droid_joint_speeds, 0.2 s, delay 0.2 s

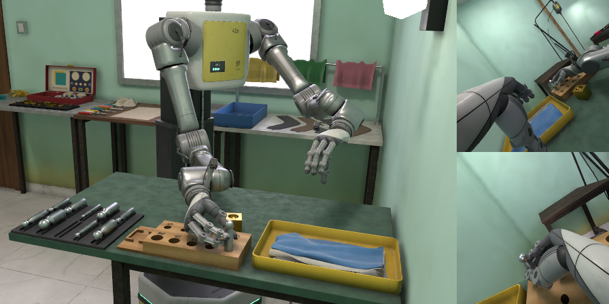R joints 21 -2 36 79 -12 -20 76, 708 -527 848, 93 15 -34, 17 -99 3, 14, tips 16 37 134, 25 67 136, 6 67 134, -11 46 60. L joints 53 1 -34 65 69 -46 -39, 716 -213 927, 13 -48 -87, -24 84 -49, 93, tips 10 4 133, 25 -106 136, 6 -106 136, -11 -107 132. Torso joints 768. Base. Camera 1356 -1152 1303, -69 66 -28, 69 73 2

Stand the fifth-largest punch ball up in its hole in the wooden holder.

[0.00, 0.00, 0.00, 0.00, 0.00, 0.00, 0.00, 0.85, 0.000, 0.000, 0.000, 0.000, 0.005, 0.001, 0.000, 0.000, 0.000, 0.000, 0.000, 0.000, 0.00, 0.00, 0.00, -0.01, 0.00, 0.00, 0.00, 0.09, 0.000, 0.000, 0.000, 0.000, 0.000, 0.000, 0.000, 0.000, 0.000, 0.000, 0.000, 0.000, 0.000, 0.000, 0.000, 0.00]
